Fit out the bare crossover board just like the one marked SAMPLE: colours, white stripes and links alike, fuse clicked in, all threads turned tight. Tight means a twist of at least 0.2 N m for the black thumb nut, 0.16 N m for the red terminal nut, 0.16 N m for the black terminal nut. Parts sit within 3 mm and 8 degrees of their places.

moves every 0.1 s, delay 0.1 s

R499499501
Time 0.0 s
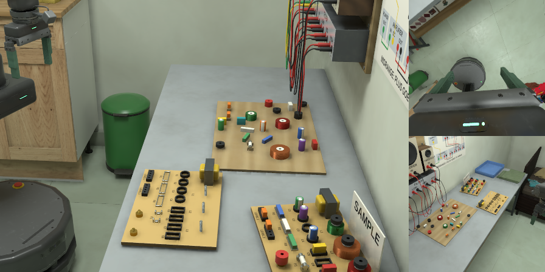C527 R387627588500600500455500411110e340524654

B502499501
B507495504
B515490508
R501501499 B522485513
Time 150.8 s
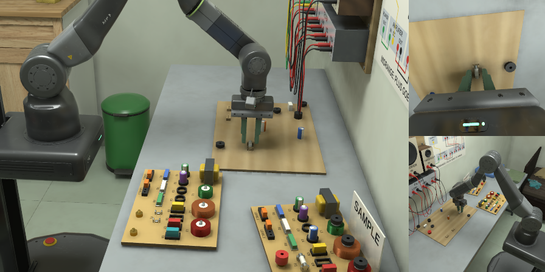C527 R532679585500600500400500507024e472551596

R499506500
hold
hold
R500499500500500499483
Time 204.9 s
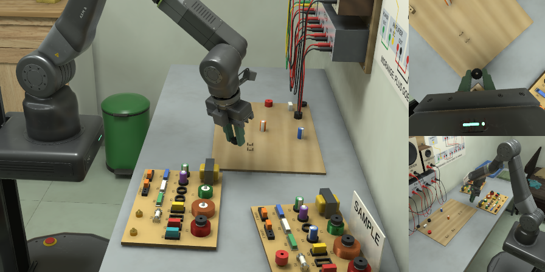C527 R518663552519595524578500437024e453538571

R475500439500485500500
R476500438499485500500
R476500438499486500500
R476501440499487500500
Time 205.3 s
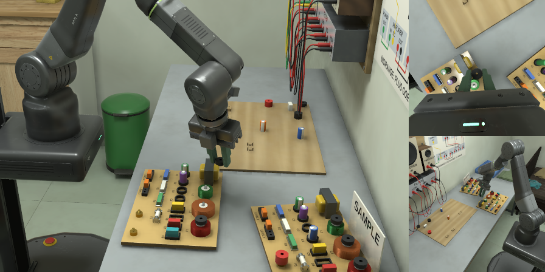C527 R506663522513595529590500457024e452542555

R479507447500489500500
R483513457499491500500
R489517474499495500500
R495517489
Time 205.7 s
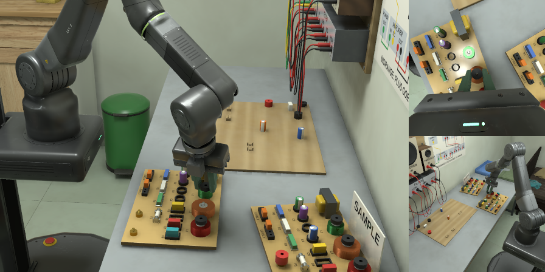C527 R500668506510595530595500467024e453548543

R498510497
R499503500
hold
hold
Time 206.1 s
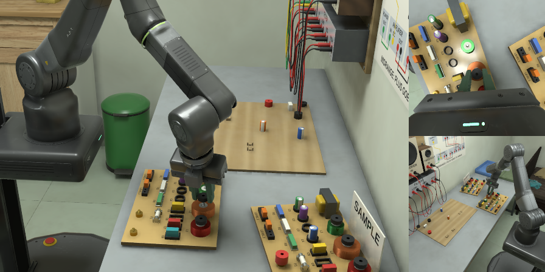C527 R500671505510595529595500467024e454550542

hold
hold
R499499502
R500499503
R500499502
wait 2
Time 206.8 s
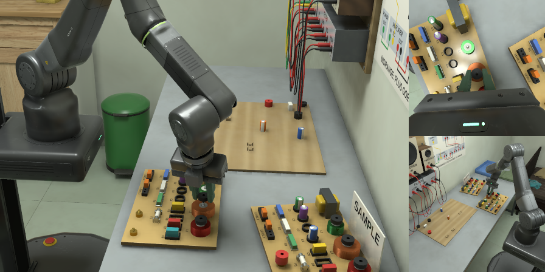C527 R500671506510595529595500467024e454550542

R499500500
R499502500
R499503500
R499504501
R499504501
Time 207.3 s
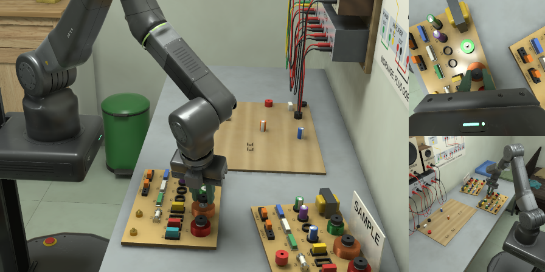C527 R500672505510595529595500467024e454551541

R499503501
hold
hold
R499500500500500500510
R499500500500500500509
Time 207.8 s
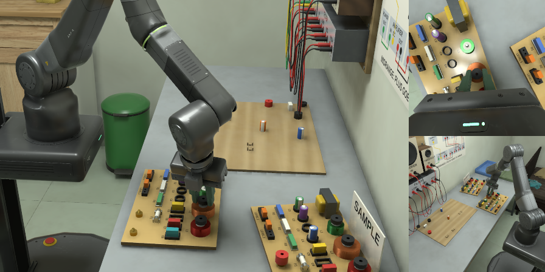C527 R500673506510595530595500467024e454551541

hold
R499500501
R499498502499496500500
R499497502497489501500
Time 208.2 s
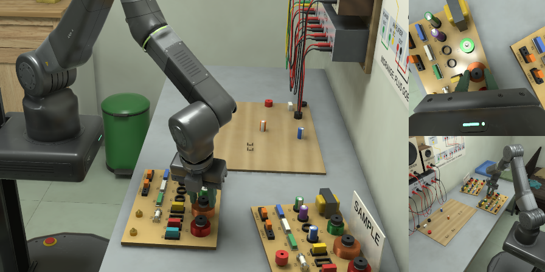C527 R499673506509595529596500471033e455551541

R500498501494482501500
R500499501492475501500
R499500501491469500500
R499500500489466499500
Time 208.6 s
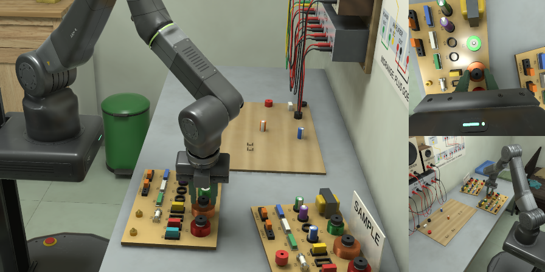C527 R500673506499598521600500504033e457551545

R499500501489465498500
R499500501490465497500
R499500500491468496500
R499499500493474495500
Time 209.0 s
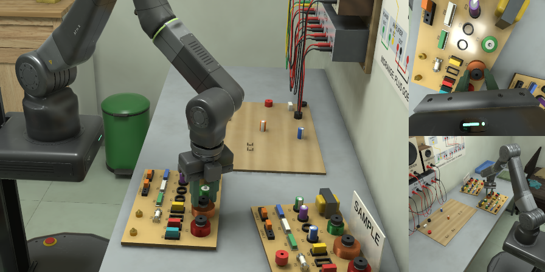C527 R500674505498600503582500557033e458548550

R499499501495482497500
R499499501498492499500
R500499501500498499487
hold
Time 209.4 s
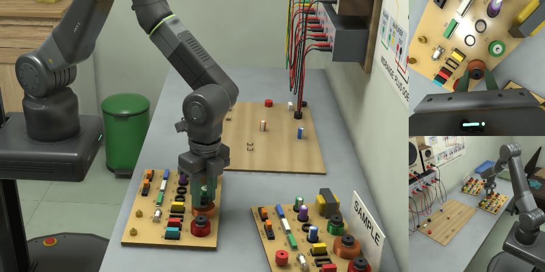C527 R500674505500600500575500566033e457547552

R499499501500501500500
hold
hold
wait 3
R499499501500512500500
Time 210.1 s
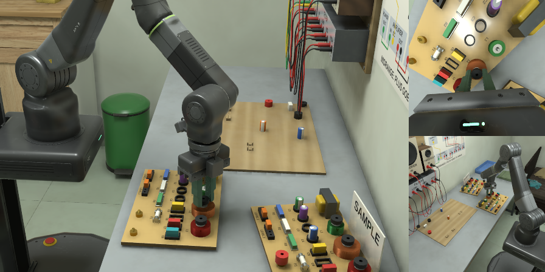C527 R500674505500600500576500565025e457547552

R499499501500526500500
R499499501500542500500
R499500501500553500500
R499500501500558500500
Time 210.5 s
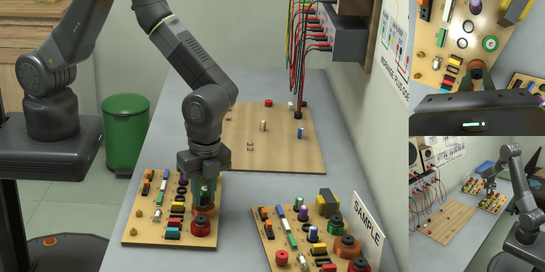C527 R500674505500600500597500525025e457547552

R499500501500559500500
R499500501500559501500
R499500501500560501500
R499500501500560500500
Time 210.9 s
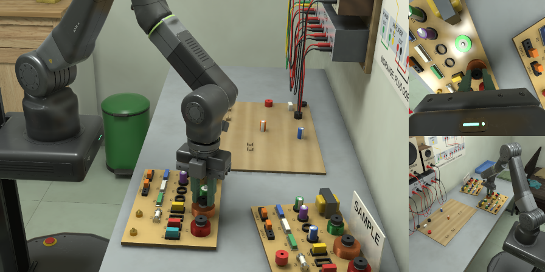C527 R500674505500600500581500442025e457547552

R500500501500559500500
R500500501500559500500
R500500501500560500500
R500500501500560500500
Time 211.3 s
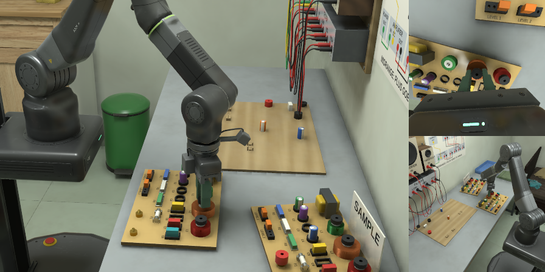C527 R500674505500600500495500400025e457547552

R500500501500559500500
R500500501500559500500
R500500501500559500500
R500500500500559500500
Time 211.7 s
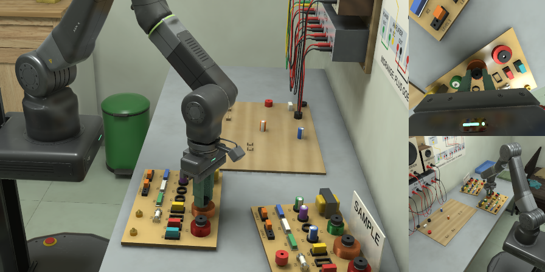C527 R500674506500600500420500440025e457547552

R499500500500560500500
R499501500500560500500
R499501500500559500500
R499501500500559500500
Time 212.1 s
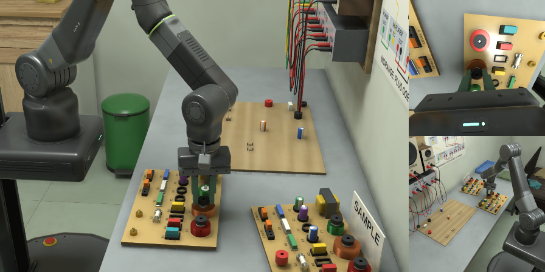C527 R500674506500600500401500513025e457547552

R499501500500560500500
R499501500499560500500
R499501500499559500500
R499501501500559500500
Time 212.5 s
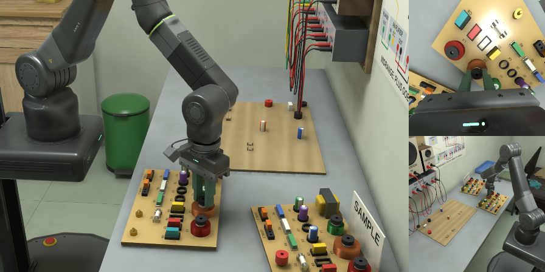C527 R500674505500600500447500585025e457547552

R499501501500558500500
R499501501500548500500
R499501501500534500510
R499501501500518500506
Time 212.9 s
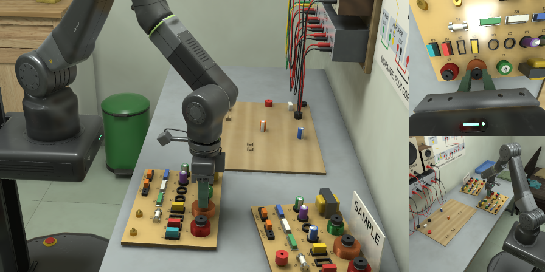C527 R500674505500600500520500598025e457547552

R499501501500506500500
hold
hold
hold
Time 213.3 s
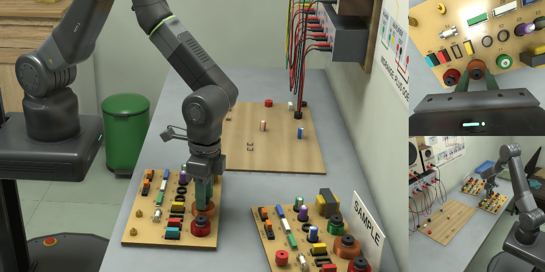C527 R500674505500600500530500596031e457547551

hold
hold
R499499500499488500500
R499499500499474500500
R499499501500458500500
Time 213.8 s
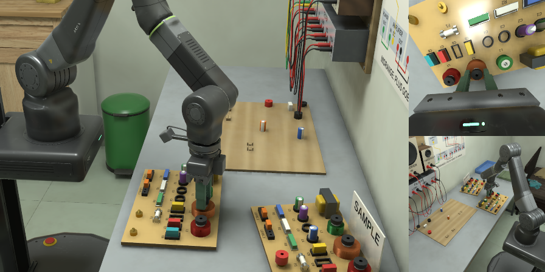C527 R500674505500600500518500598031e457547552

R499499501500447500500
R500499501500442500500
R500499501500440500500
R499499501500440500500
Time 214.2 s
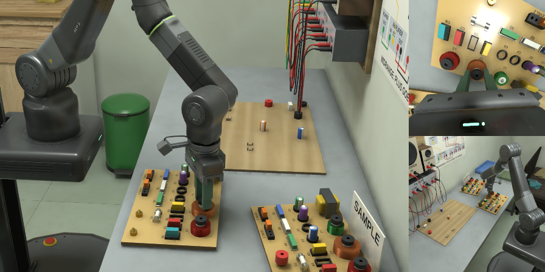C527 R500674505500600500434500576031e457547552

R499499501500440500500
R499499501500440500500
R500499500500440500500
R499499500500440500500
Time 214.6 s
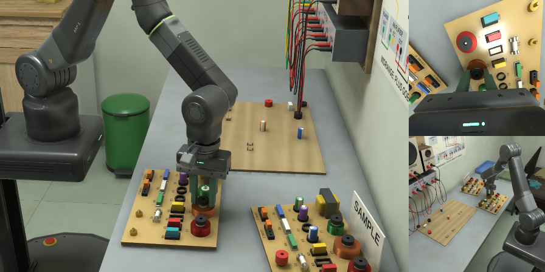C527 R500674506500600500400500508031e457547552

R499499501500440500500
R499499501500441500500
R500499501500441500500
R499499501500440500500
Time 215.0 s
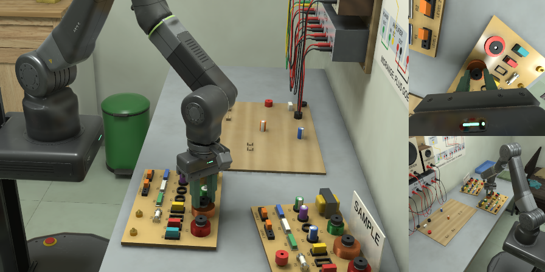C527 R500674505500600500431500428031e457547552

R499499501500440500500
R499499501500440500500
R499499501500440500500
R499499501500440500500
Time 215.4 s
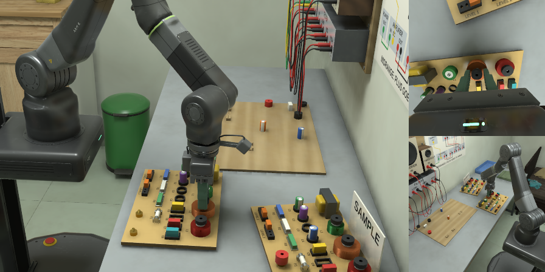C527 R500674505500600500513500401031e457547551

R499499501500440500500
R499499501500441500500
R499499501500441500500
R500499501500440500500
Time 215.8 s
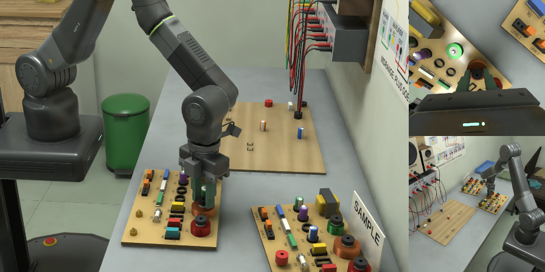C527 R500674505500600501585501447031e457547551

R500499501500440499500
R499499501500440499500
R498499500500442500500
R499499501500453500500
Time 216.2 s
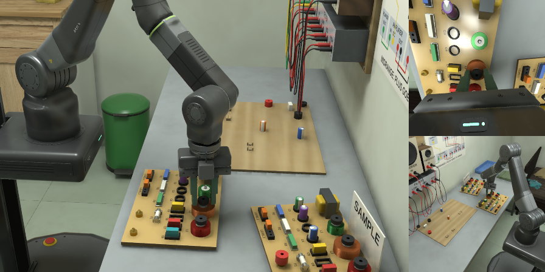C527 R500674505500600500595500532031e457547551

R500499501500466500490
R499499501500481499500
hold
hold
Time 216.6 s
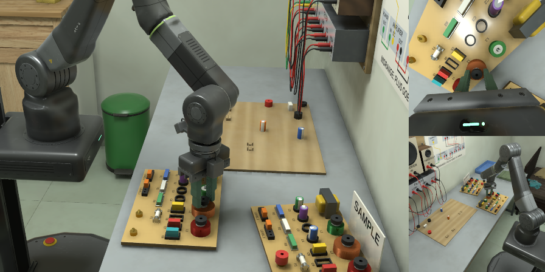C527 R500674505500600500573500569025e457547552

R499499501500503500500
R499499501500513500500
R499499501500525500500
R499499501500541500500
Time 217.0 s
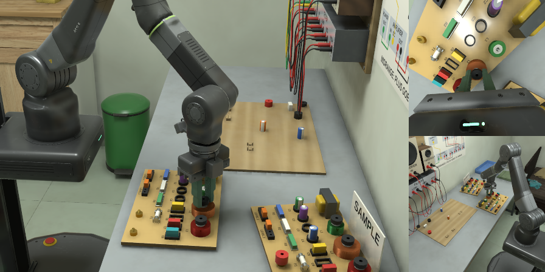C527 R500674505500600500581500559025e457547552

R499499501500553500500
R499499501500559500500
R499499501500560500500
R499499501500560501500
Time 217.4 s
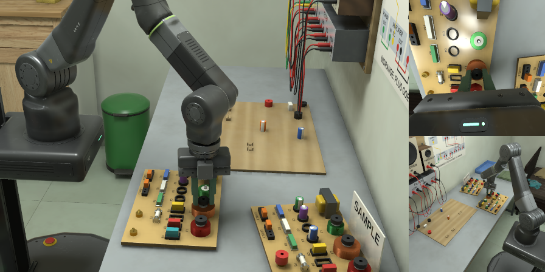C527 R500674505500600500599500485025e457547552

R499499501500560501500
R499499501500560500500
R499499501500560500500
R499499501500560500500
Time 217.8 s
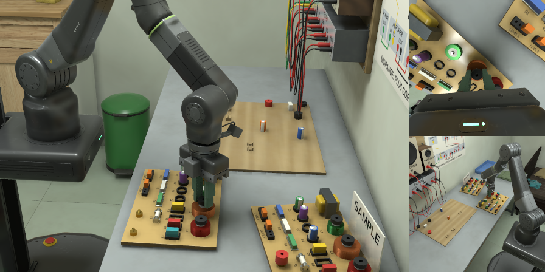C527 R500674505500600500550500414025e457547552

R499499501500559500500
R499499501500559500500
R499499501500560500500
R499499501500560500500
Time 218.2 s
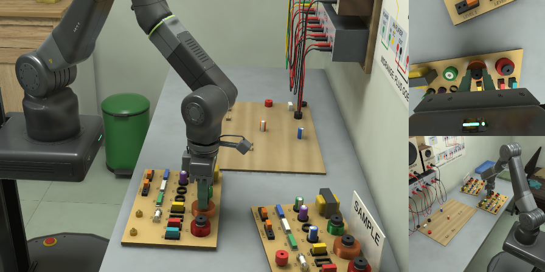C527 R500674505500600500465500406025e457547552

R499499501500560500500
R499499501500560500500
R499499501500560500500
R499499501500560500500
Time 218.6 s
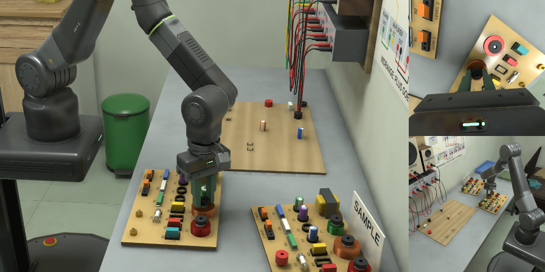C527 R500674505500600500402500478025e457547552

R499499501500560500500
R499499501500560500500
R499499501500560500500
R499499501500560500500
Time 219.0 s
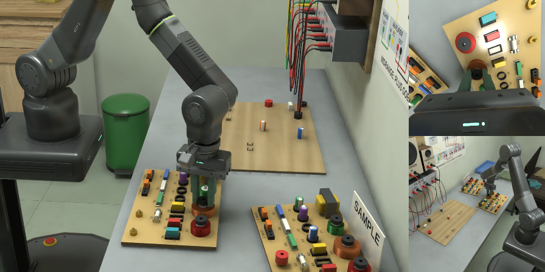C527 R500674505500600500422500562025e457547552

R499499501500559500500
R499499501500559500500
R499499501500558500500
R499499501500548500500
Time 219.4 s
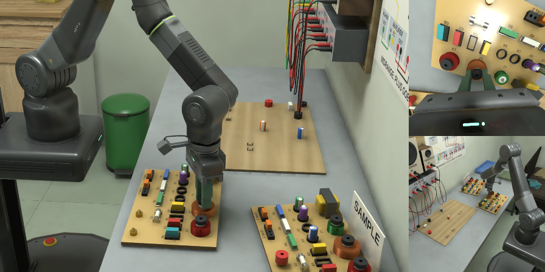C527 R500674505500600500497500600025e457547552

R499499501500535500510
R499499501500519500506
hold
hold
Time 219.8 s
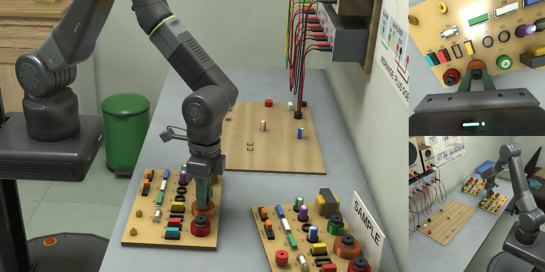C527 R500674505500600500530500595025e457547552

hold
hold
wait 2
R500499501500488500500
R500499501500473500500
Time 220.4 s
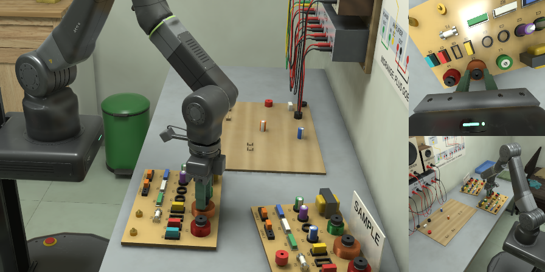C527 R500674505500600500518500598031e457547552

R499499501500458500500
R499499501500447500500
R499499500500442499500
R499499500500441499500
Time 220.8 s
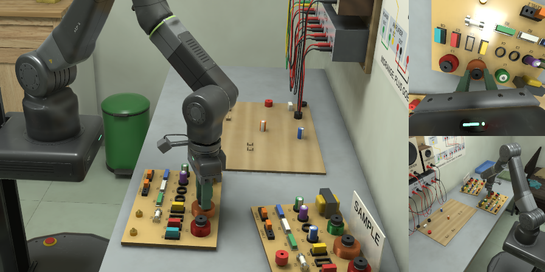C527 R500674505500600500443500582031e457547552

R499499501500440500500
R500499501500440500500
R500499501500440500500
R499499501500441500500
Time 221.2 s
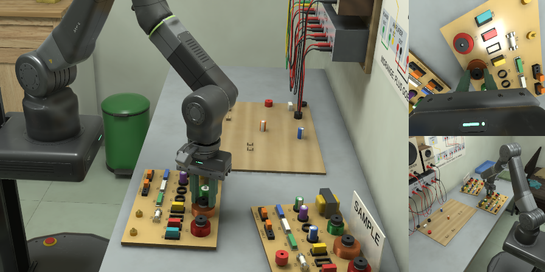C527 R500674505500600500402500519031e457547552

R499499501500441500500
R499499501500440500500
R499499501500440500500
R499499501500441500500
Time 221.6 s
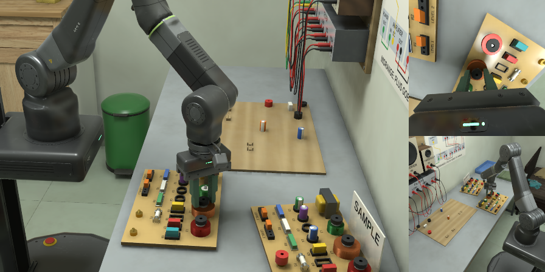C527 R500674505500600500423500436031e457547552

R499499501500441500500
R500499500500440500500
R500500501500440500500
R499500501500441500500
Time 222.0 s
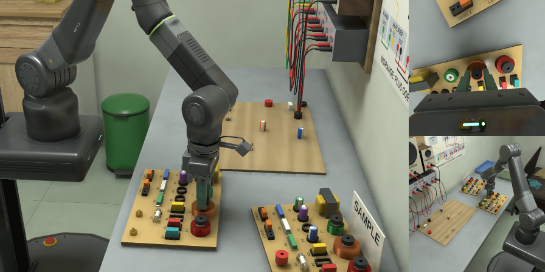C527 R500674505500600500511500401031e457547551

R499499501500441500500
R499499501500440500500
R499499501500440499500
R499499501500440500500
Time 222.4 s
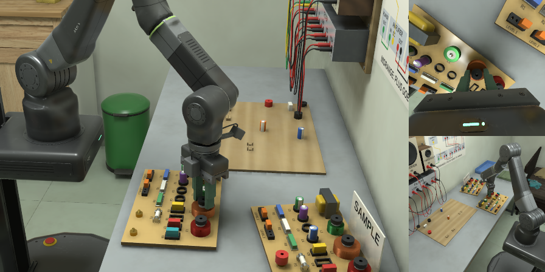C527 R500674506500600500578500437031e457547551

R499499500500441500500
R499499501500441500500
R499499501500440500500
R499499501500442499500
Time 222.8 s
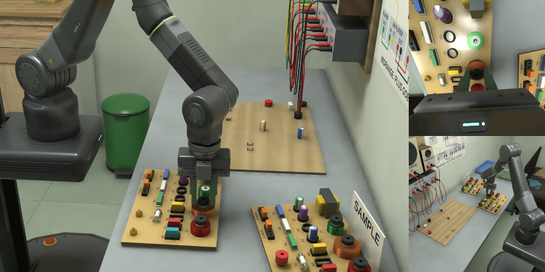C527 R500674505499600500598501520031e457547552

R499499501500453499500
R499499501500466500490
R500499501500481500500
hold
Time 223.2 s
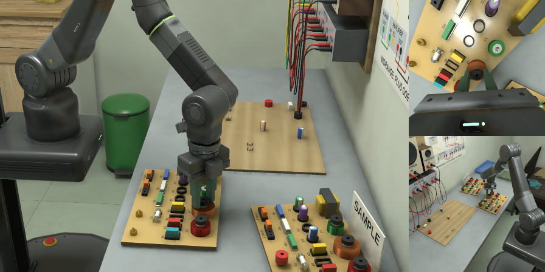C527 R500674506500600500574500567031e457547552

hold
hold
hold
R499499501500502500500
R499499501500512500500
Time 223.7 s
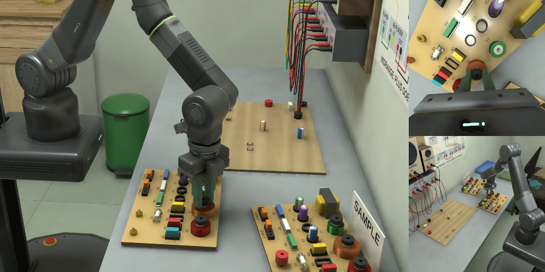C527 R500674505500600500575500567025e457547551

R499499501500526500500
R499499501500541500500
R499499501500553500500
R499499501500558500500
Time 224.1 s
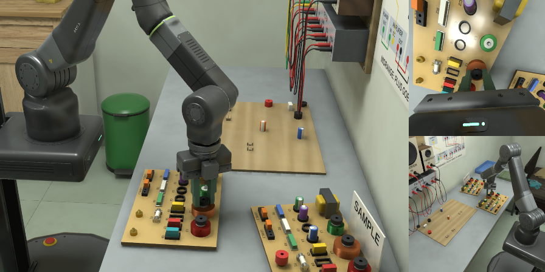C527 R500674505500600501599500516025e457547551

R499499501500559500500
R499499501500560500500
R499499501500560500500
R499499501500560500500
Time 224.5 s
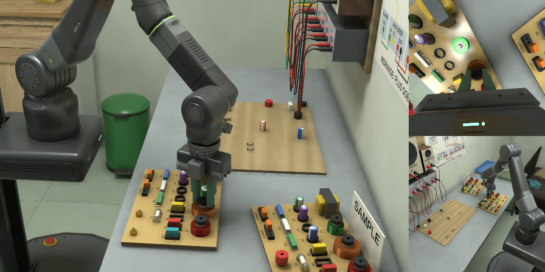C527 R500674505500600500568500426025e457547551

R499499501500560501500
R499499501500559501500
R499499501500559500500
R499499501500560500500
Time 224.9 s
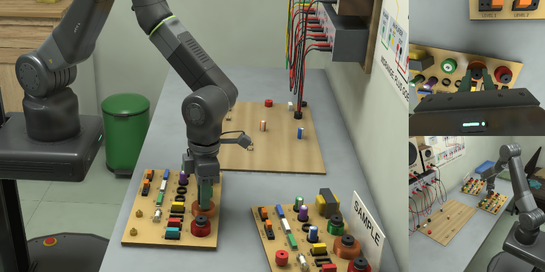C527 R500674505500600500486500401025e457547552

R499499501500560500500
R499499501500560500500
R499499501500560500500
R499499501500560500500
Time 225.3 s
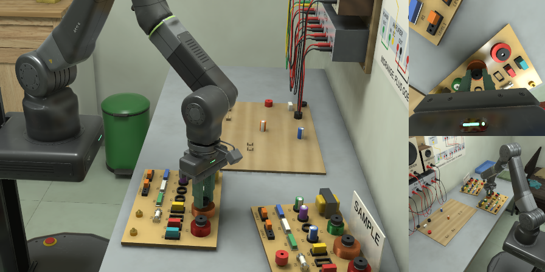C527 R500674505500600500414500449025e457547552

R499500501500559500500
R499500501500559500500
R499500501500560500500
R499500501500560500500
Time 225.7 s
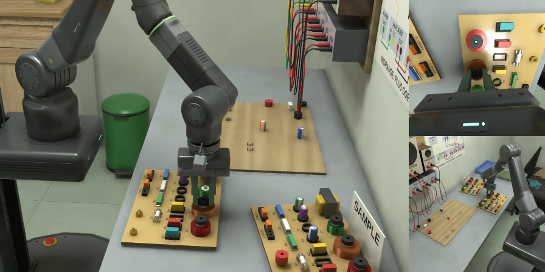C527 R500674505500600500403500523025e457547552

R499500501500560500500
R499500501500560500500
R499500501500559500500
R499500501500559500500
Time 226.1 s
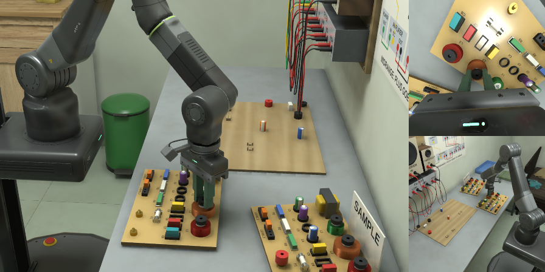C527 R500674505500600500466500594025e457547552

R499500501500558500500
R499500501500548500500
R499500501500534500510
R499500501500518500506
